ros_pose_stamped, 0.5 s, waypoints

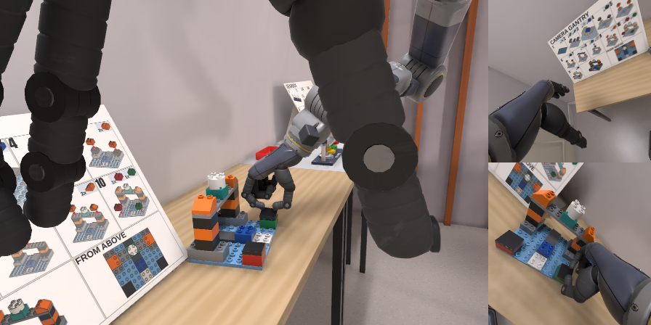R 399 -189 38, 0 0 -100, 100 -7 0, 6, tips 17 32 107, 18 61 108, 6 43 74, -10 40 66, -21 39 60. L 349 310 259, 0 0 -100, -100 0 0, 96, tips 15 12 123, 21 -106 124, 4 -106 125, -13 -107 122, -28 -104 102. Base. Camera 313 394 296, 21 -94 -26, -98 -21 -5
right_pose: {position: {x: 0.3994, y: -0.1895, z: 0.0376}, orientation: {x: 0.731, y: 0.683, z: 0.000, w: 0.002}}
right_gripper: {position: 0.0056}
right_thumb: {thumb_x: 0.0173, thumb_y: 0.0318, thumb_z: 0.1069}
right_index: {index_x: 0.0180, index_y: 0.0613, index_z: 0.1079}
right_middle: {middle_x: 0.0065, middle_y: 0.0435, middle_z: 0.0742}
right_ring: {ring_x: -0.0102, ring_y: 0.0402, ring_z: 0.0660}
right_little: {little_x: -0.0211, little_y: 0.0392, little_z: 0.0597}
left_pose: {position: {x: 0.3488, y: 0.3100, z: 0.2594}, orientation: {x: 0.707, y: -0.707, z: -0.001, w: 0.001}}
left_gripper: {position: 0.0960}
left_thumb: {thumb_x: 0.0150, thumb_y: 0.0120, thumb_z: 0.1231}
left_index: {index_x: 0.0211, index_y: -0.1057, index_z: 0.1242}
left_middle: {middle_x: 0.0040, middle_y: -0.1062, middle_z: 0.1253}
left_ring: {ring_x: -0.0126, ring_y: -0.1069, ring_z: 0.1215}
left_little: {little_x: -0.0282, little_y: -0.1044, little_z: 0.1022}
base: {forward: 0.0000, left: 0.0000, turn_left: 0.000}

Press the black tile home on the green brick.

right_pose: {position: {x: 0.4001, y: -0.1887, z: 0.0232}, orientation: {x: 0.731, y: 0.683, z: 0.000, w: 0.002}}
right_gripper: {position: 0.0028}
right_thumb: {thumb_x: 0.0175, thumb_y: 0.0331, thumb_z: 0.1060}
right_index: {index_x: 0.0181, index_y: 0.0576, index_z: 0.1069}
right_middle: {middle_x: 0.0065, middle_y: 0.0435, middle_z: 0.0732}
right_ring: {ring_x: -0.0103, ring_y: 0.0398, ring_z: 0.0665}
right_little: {little_x: -0.0211, little_y: 0.0391, little_z: 0.0587}
left_pose: {position: {x: 0.3486, y: 0.3102, z: 0.2594}, orientation: {x: 0.707, y: -0.707, z: -0.001, w: 0.001}}
base: {forward: 0.0001, left: -0.0001, turn_left: 0.000}
